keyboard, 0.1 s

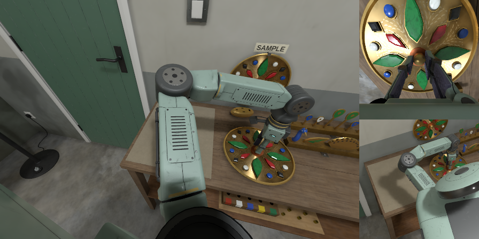R 341 485 330, 0 100 0, 51 0 86, 27. Base. Camera 1307, 0 70 72, 100 0 0

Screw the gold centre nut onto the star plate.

> e12 x12
